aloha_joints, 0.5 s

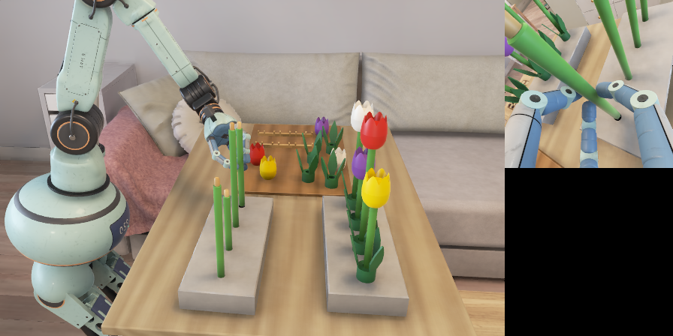R joints -11 3 138 -98 55 -64, 415 -122 166, 52 -72 -46, -63 4 -78, 16, tips 0 -15 146, 16 9 147, -13 7 146. Torso joints 240. Base. Camera 533 -1145 665, -8 89 -45, 100 8 -1
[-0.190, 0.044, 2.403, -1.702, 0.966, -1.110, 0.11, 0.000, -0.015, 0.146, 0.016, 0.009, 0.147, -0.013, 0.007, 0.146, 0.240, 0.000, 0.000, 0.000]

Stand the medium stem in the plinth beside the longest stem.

[-0.190, 0.079, 2.409, -1.729, 0.971, -1.061, 0.01, 0.000, -0.013, 0.145, 0.010, 0.005, 0.144, -0.010, 0.008, 0.145, 0.240, 0.000, 0.000, 0.000]
